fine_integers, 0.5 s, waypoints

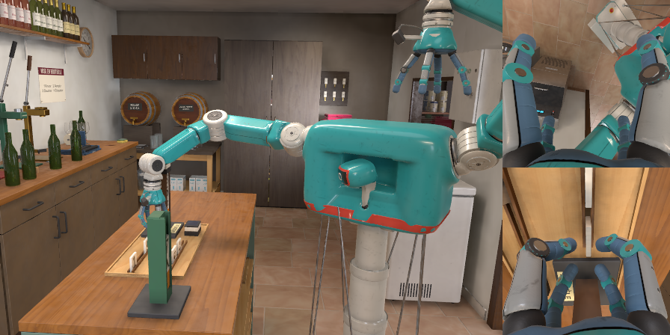R 342 -667 84, 0 -1 -100, -24 -97 1, 34, tips 0 -24 123, 24 0 124, 0 24 123, -23 0 123. L 298 193 570, 0 0 -100, 0 -100 0, 126, tips 0 73 123, 73 0 123, 0 -73 123, -73 0 123. Base. Camera 1268 394 574, -80 -56 -20, -57 82 2
34248,-66667,8353,31095,-3792,3,3414,0,-2366,12293,2350,0,12364,0,2388,12326,-2335,0,12324,29834,19261,57023,31411,-3,-43,12610,0,7273,12311,7281,0,12308,0,-7279,12308,-7280,0,12308,0,0,0

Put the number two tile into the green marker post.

34635,-66650,7053,31081,-3801,5,2891,0,-1966,12293,1850,0,12264,0,1988,12326,-1935,0,12324,29787,19271,57033,31415,4,-21,12610,0,7273,12311,7281,0,12308,0,-7279,12308,-7280,0,12308,10,1,0
